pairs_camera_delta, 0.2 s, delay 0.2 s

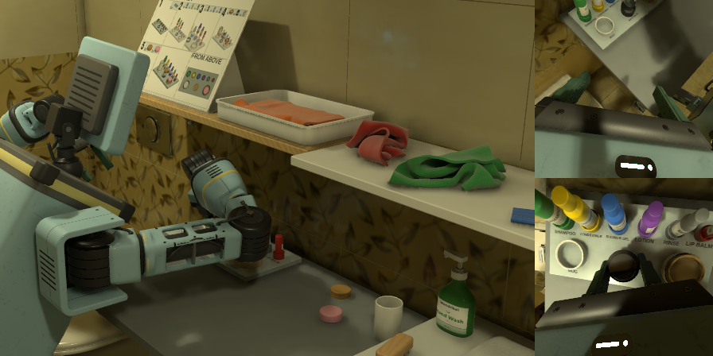R -123 124 2015, 22 74 63, 85 17 -49, 47. L -457 -19 2051, 59 80 8, -27 30 -91, 110. Base. Camera 832, 0 -95 -31

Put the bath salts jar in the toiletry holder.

R: position x=-5 y=+7 z=+8 rotation rx=+0.0 ry=-0.5 rz=-0.2 grip=-6 | L: position x=+0 y=+0 z=+0
